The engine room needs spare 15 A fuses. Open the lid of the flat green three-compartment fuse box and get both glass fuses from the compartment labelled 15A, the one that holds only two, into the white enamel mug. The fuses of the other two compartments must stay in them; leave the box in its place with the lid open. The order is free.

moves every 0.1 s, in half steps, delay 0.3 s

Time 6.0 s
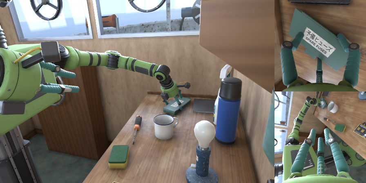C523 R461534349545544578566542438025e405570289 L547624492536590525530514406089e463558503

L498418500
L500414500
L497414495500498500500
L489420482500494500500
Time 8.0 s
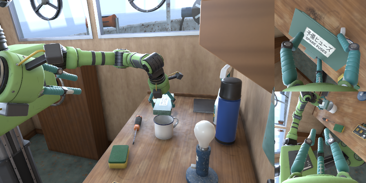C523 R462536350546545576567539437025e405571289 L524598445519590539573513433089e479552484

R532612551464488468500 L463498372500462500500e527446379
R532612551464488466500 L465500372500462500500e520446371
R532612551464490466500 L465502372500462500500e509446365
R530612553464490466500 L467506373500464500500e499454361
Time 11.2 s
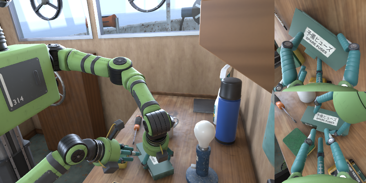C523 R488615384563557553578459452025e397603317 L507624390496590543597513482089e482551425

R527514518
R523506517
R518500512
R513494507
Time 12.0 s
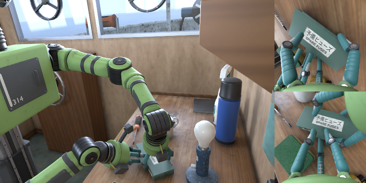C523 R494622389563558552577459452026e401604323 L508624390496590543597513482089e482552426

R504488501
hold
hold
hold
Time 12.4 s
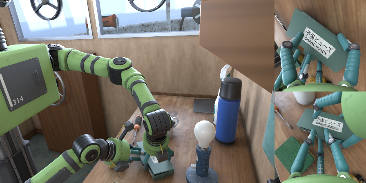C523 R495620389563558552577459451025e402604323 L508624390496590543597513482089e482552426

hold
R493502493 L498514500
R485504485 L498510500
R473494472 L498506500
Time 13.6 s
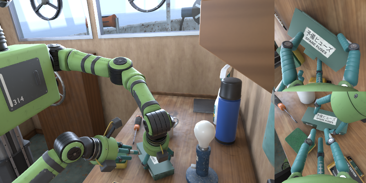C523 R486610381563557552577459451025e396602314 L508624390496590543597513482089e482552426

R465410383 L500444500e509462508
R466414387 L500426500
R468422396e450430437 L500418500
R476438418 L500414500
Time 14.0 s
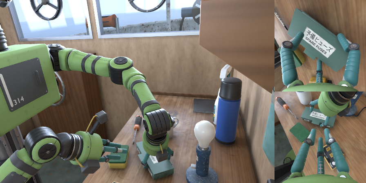C523 R479596365563557552577459451025e390593300 L507623390495590543597514482089e483551426

R483456442 L502414502
R491474465 L505420517500504500500
L509430538502510500500
L514446570500520500500
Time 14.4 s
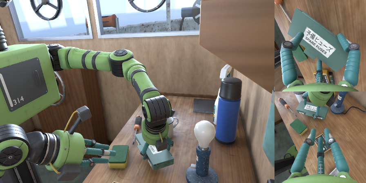C523 R474584349563557552577459451025e383582289 L507612390496590543597513482089e484544428

L521462596502528500500e515462599
L528476616500532500500
L530484626502534502500
L531490629502536502500
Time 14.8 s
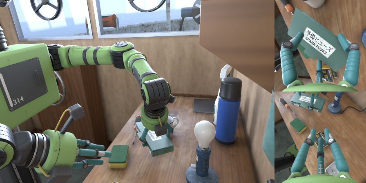C523 R473580345563557552577459451025e381579287 L508601394497590543597513478089e486537434

L531494629502536502500
L533498629500538500500
L535498628500538500500e475484624
L539500628500538500500
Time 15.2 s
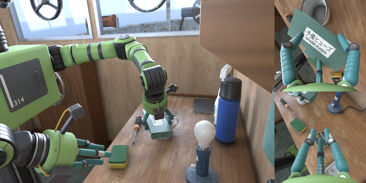C523 R473580345563557552577459451025e381580287 L513598412505590543591514462089e487533452

L542500627500536500500
L544498625500536500500
L546498626502536500500
L548498624502538500500
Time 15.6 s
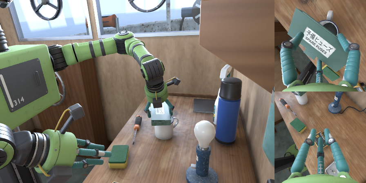C523 R473580345563557552577459451025e381580287 L518598431513590541582514444089e485531470

L551500622502538500500
L553500621500538500500e446506583
L555500619500538498500e448506573
L557500620500538498500e448504567
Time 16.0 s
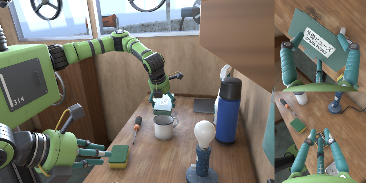C523 R473580345563557552577459451025e381580287 L526598449520590538570514430089e479532486

L559502620500536498500
L559506620500536500500
L558512616500536500500
L552520606502532500500
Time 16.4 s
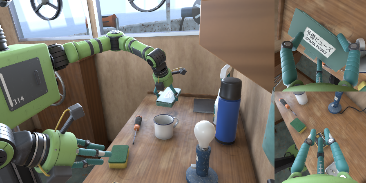C523 R473580345563557552577459451025e381579287 L534598467527590533555514417089e471533498

L543530590500528498500
L530544563500520498500
L517560536
L507570516
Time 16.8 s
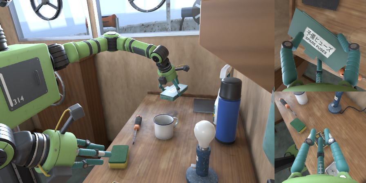C523 R473580345563557552577459451025e381579287 L543600485533590527539514409089e465535504

L503576505
L500578500
L498576498
L498566500e513514486
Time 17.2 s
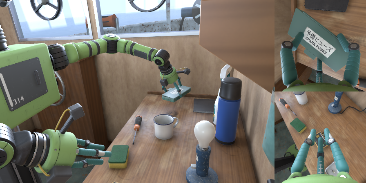C523 R473580345563557552577459451025e381579287 L547607493536590524531513406089e465537505

L498554500
L500538500
L500528498
hold
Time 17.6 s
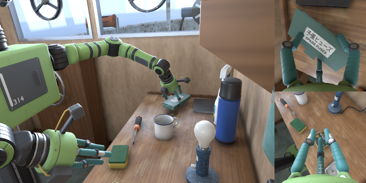C523 R473580345563557552577459451025e381579287 L547619493536590524531513406089e467541503

L498510500
hold
hold
hold
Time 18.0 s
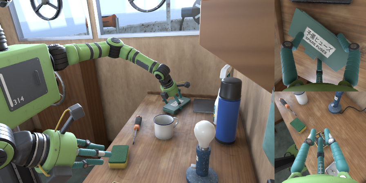C523 R473580345563557552577459451025e381579287 L547624493536590525531513406089e468542502

R500500500
Le495514503
Le491524506
Le488530508
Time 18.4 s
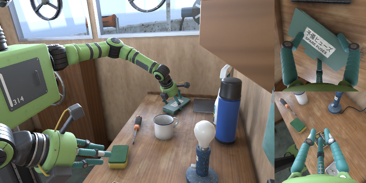C523 R473580345563557552577459451025e381579287 L547624493536590524531513406089e468542502

Le491532506
Le493532505
Le491532504
Le493532503
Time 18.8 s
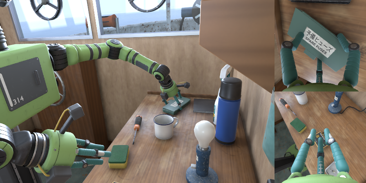C523 R473580345563557552577459451025e381579287 L547624492536590524531513406089e467545503

Le491532502
Le489534502
Le492532500
L502502502502500500513e492534498
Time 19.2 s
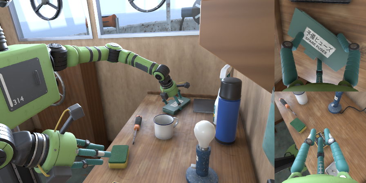C523 R473580345563557552577459451025e381579287 L547624492536590524531513406089e465549504

Le492526498
hold
hold
L500500500
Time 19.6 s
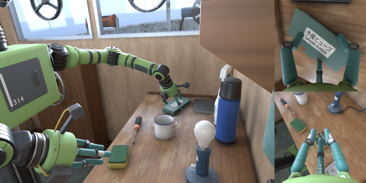C523 R473580345563557552577459451025e381579287 L547624493536590524530513406089e464554504

L498498500496502497500
L498496500493504494500
L496490501486508487500
L492486500480510480500
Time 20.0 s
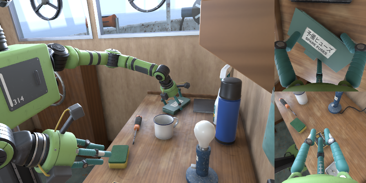C523 R473580345563557552577459451025e381579287 L547625493536590525530514406102e463556504

L490482500471514474500
L487478502467516471500
L489476506464520468500
L488476508462520466500
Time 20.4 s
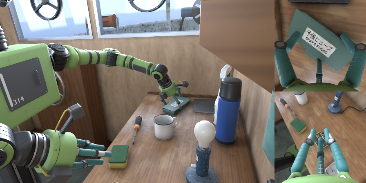C523 R473580345563557552577459451025e381579287 L547624493541589519528507404102e460554507

L487480512462520466500
L489480514462520466500
L496482520468516469500
L505484524475512474500
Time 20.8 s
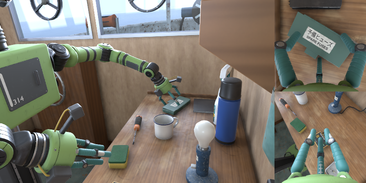C523 R473580345563557552577459451025e381579287 L545621493555583499519487403102e451549515

L520486522484508480500
L529488516491504486500
L529484506
L523474498498500498500
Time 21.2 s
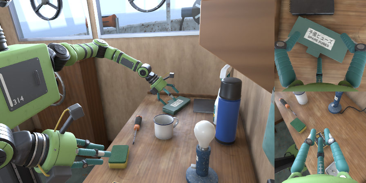C523 R473580345563557552577459451025e381579287 L543618495566572479506467406102e445544519

L518458493500500502500
L519442487501500506500
L527430479504500511500
L539426469505500515500e524516484
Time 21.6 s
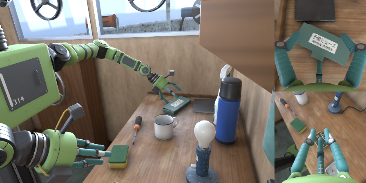C523 R473580345563557552577459451025e381579287 L547616497570567475502463407102e446545518

L551432459508500520500e547534471
L560442453509498524500e571552451
L567456450511498529500e592554429
L572468445511498529500e610546408
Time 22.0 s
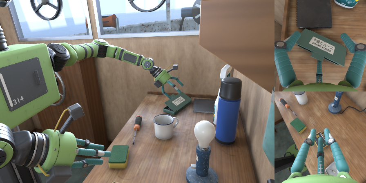C523 R473580345563557552577459451025e381579287 L551607495567570476504464407102e447544518

L566476444511498529500e608522401
L556474446509500524500e597504405
L520478459514506523500
L478484479518514520500
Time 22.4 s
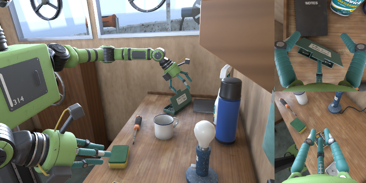C523 R473580345563557552577459451025e381579287 L560599487557580480508470405102e459552509

L438500496524520521500
L413512507528526522500
L400524512532530525500
L398528512533532527500
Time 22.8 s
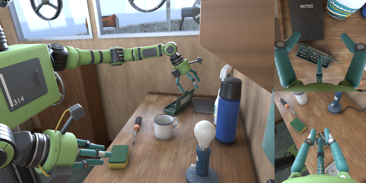C523 R473580345563557552577459451025e381579287 L566596480546587484510477403102e470552498

L400530510533532527500
L404528509531530527500
L418524510526526522500
L437518508519520516500
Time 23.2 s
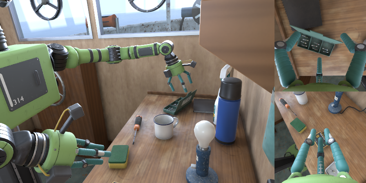C523 R473580345563557552577459451025e381579287 L552598482534594493498493400102e466551503

L460512504512512511500
L479506502
hold
hold
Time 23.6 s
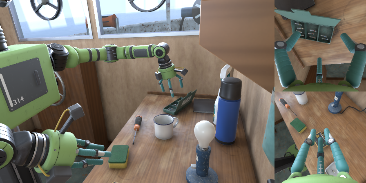C523 R473580345563557552577459451025e381579287 L540602483523597503484507402102e462550507

hold
L500502500500496500460
L500502500500490500460
L502506500498480502460
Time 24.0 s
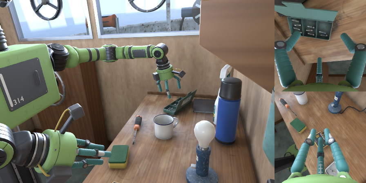C523 R473580345563557552577459451025e381579287 L537603483520598505481509402102e461550508

L502510498496470501460
L502512498496460501460
L502514498494454501467
L504514501493450503500
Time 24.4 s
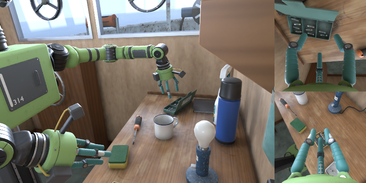C523 R473580345563557552577459451025e381579287 L537603484520598506485509402062e461550507

L504516501493448503500
L504516501493448503500
L504516499495446503500
L502516498496446501500
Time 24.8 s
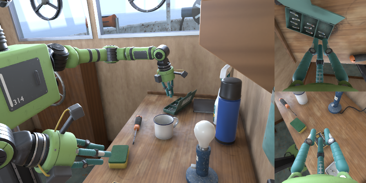C523 R473580345563557552577459451025e381579287 L537605483518598507506506400014e463551506

L502516498496446501500
L502516500494448501500
L504516501493448503500
L504516499493448503500
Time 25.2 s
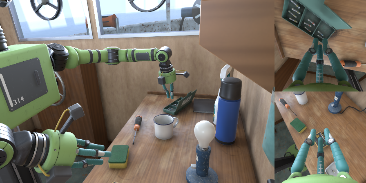C523 R473580345563557552577459451025e381579287 L538607483514599508533503406014e465553503

L504516499493448503500
L502514498494448501500
L502514498494448501500e513502488
L502514498494448501500
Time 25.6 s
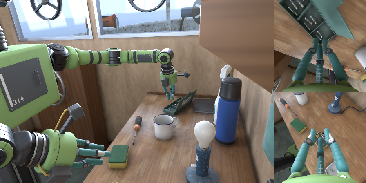C523 R473580345563557552577459451025e381579287 L538610483511599508557501418014e466554501

L502516498495448503500
L502516498495448503500
L502518498495448503500
L504516499494446501500
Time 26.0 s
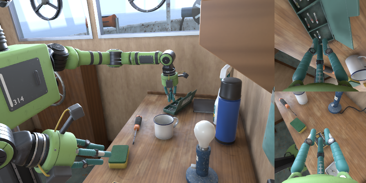C523 R473580345563557552577459451025e381579287 L539612483508599507577499437014e468555500

L504516499494446501500
L504516499494446501500
L502516498493448503500
L502516498493448503500
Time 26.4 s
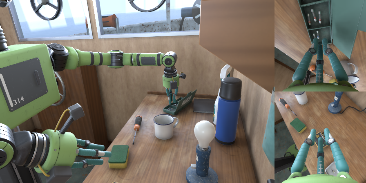C523 R473580345563557552577459451025e381579287 L539614483504600506592499460014e469556497

L502516498493448503500
L504516499494448501500
L504518499496450501500
L502526500496460501500
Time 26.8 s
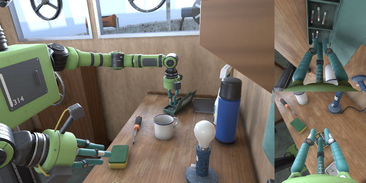C523 R473580345563557552577459451025e381579287 L540617483502600504599499487014e470558495

L498534502498470502500
L497534504498482502500
L497530505
L499520504
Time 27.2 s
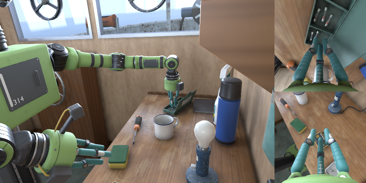C523 R473580345563557552577459451025e381579287 L540619483501600501599499513014e471559493

L500512500
L503506495
L506502491
L511500486
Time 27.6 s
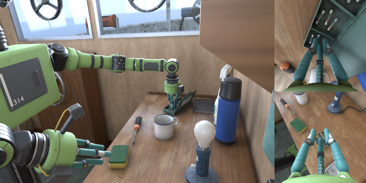C523 R473580345563557552577459451025e381579287 L540624483500600500598500520014e471561493

L513500484
L515500485
L513498486
L510494490
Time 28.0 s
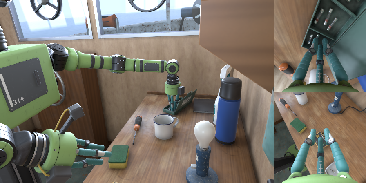C523 R473580345563557552577459451025e381579287 L541625482500600500598500520014e472561492

L503490496
L495490505
L489494512
L489502514
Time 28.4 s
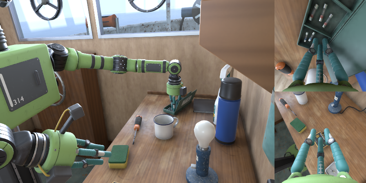C523 R473580345563557552577459451025e381579287 L543625480500600500598500520014e474561489

L492510511
hold
L500508500
L505502495
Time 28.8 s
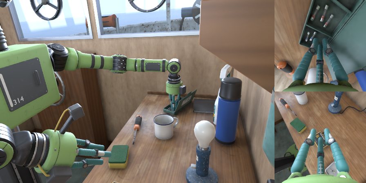C523 R473580345563557552577459451025e381579287 L542623481500600500598500520014e473561490

L508500491
L508492489
L505484495
L498472502
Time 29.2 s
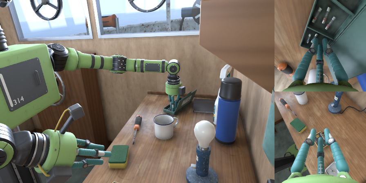C523 R473580345563557552577459451025e381579287 L541625482500600500598500520014e472561491

L492462509
L490460510
L490466510
L494478507
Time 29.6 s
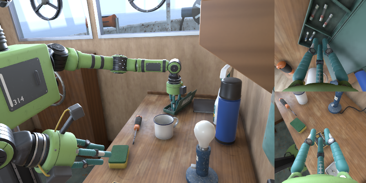C523 R473580345563557552577459451025e381579287 L542623480500600500598500520014e473561490

L497488504
hold
hold
hold
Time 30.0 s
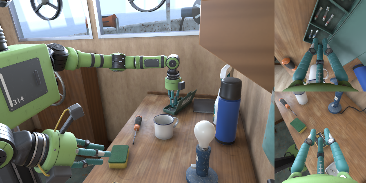C523 R473580345563557552577459451025e381579287 L541618482500600500598500520014e472559493

L498510500
L496520499
L493536503
L493544505
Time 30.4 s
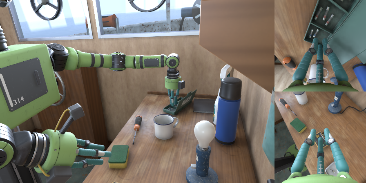C523 R473580345563557552577459451025e381579287 L541617482500600500598500520014e472559493

L495542505
L497532504
L498520500
L500510498
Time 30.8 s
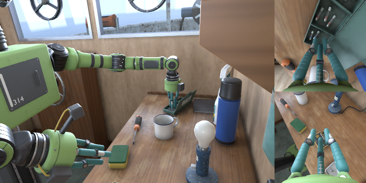C523 R473580345563557552577459451025e381579287 L540621482500600500598500520014e471560493

L506504493
L511502488
L516502483
L516502481
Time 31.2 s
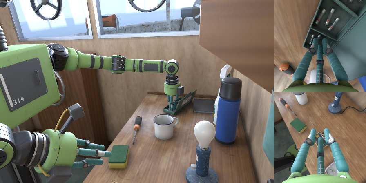C523 R473580345563557552577459451025e381579287 L540625483500600500598500520014e471562493

L513498486
L507494493
L497492504
L491494513
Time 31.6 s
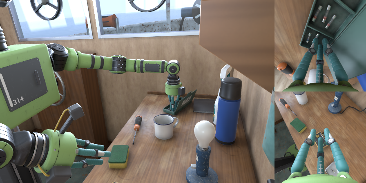C523 R473580345563557552577459451025e381579287 L541625481500600500598500520014e473562490

L489502512
L492508509
hold
L500506500
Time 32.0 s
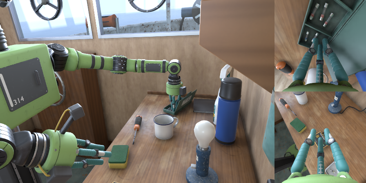C523 R473580345563557552577459451025e381579287 L542624480500600500598500520014e473562490

L503504496
L506502493
L508502489
L508502489
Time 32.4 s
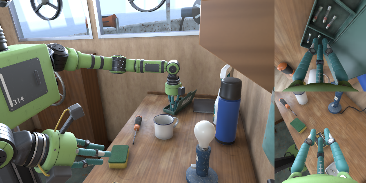C523 R473580345563557552577459451025e381579287 L541625481500600500598500520014e472562491

L507496493
L503486496e504488503
L497472504
L492460509
